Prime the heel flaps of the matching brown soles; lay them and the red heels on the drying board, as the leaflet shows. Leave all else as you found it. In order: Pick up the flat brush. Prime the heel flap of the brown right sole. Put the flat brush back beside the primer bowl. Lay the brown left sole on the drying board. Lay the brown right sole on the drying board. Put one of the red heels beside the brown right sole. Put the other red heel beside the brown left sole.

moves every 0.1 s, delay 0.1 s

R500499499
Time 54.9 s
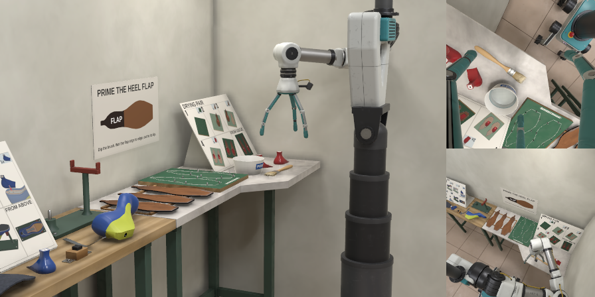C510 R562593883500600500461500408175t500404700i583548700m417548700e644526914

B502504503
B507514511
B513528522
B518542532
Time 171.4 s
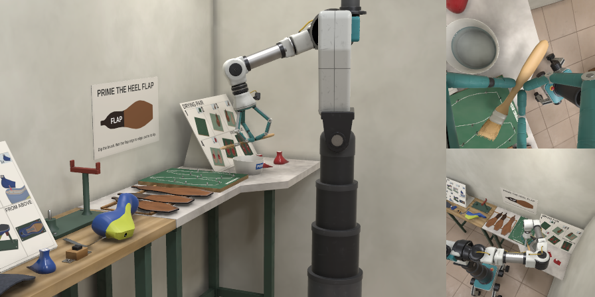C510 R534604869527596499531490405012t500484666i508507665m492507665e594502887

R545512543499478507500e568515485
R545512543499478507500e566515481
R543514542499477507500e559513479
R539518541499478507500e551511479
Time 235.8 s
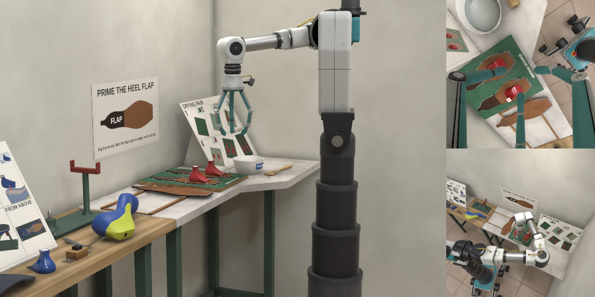C510 R511587852500600500507500400059t500464699i531518699m469518699e591503887

hold
hold
hold
hold
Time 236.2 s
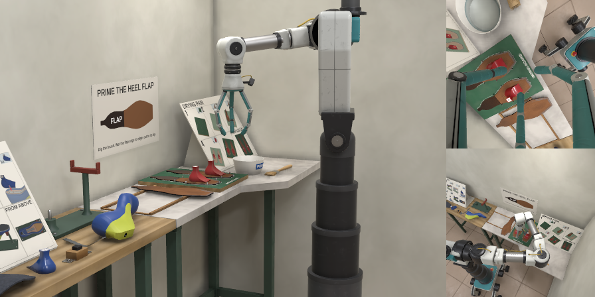C510 R511587852500600500507500400059t500464699i531518699m469518699e591503887

done
